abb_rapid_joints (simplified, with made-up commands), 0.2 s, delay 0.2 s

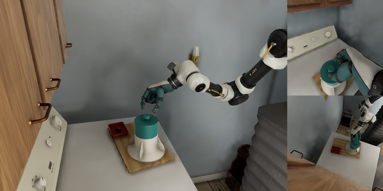R joints -3 36 127 12 -76 88, 467 -348 220, 48 37 -79, 57 -82 -3, 27, tips 15 18 124, 15 76 125, 6 44 74, -10 40 66, -22 39 59. Torso joints 459. Base. Camera 693 428 634, -23 -88 -40, -97 26 0
MoveAbsJ [-2.5,35.7,126.8,11.8,-76.3,87.8], v10, fine, tool0;
g_MoveTo 27.1;
Set_thumb [15.3,17.6,124.1];
Set_index [15.0,75.8,125.2];
Set_middle [6.4,43.5,74.3];
Set_ring [-9.9,40.2,66.1];
Set_little [-21.8,39.4,59.5];
Set_torso [458.7];
Set_base [0.0,0.0,0.0];

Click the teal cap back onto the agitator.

MoveAbsJ [-5.5,44.3,132.1,14.2,-77.0,95.1], v200, fine, tool0;
g_MoveTo 27.3;
Set_thumb [15.4,17.7,124.1];
Set_index [15.6,76.0,125.4];
Set_middle [6.3,43.5,74.4];
Set_ring [-9.9,40.2,66.2];
Set_little [-21.6,39.4,59.5];
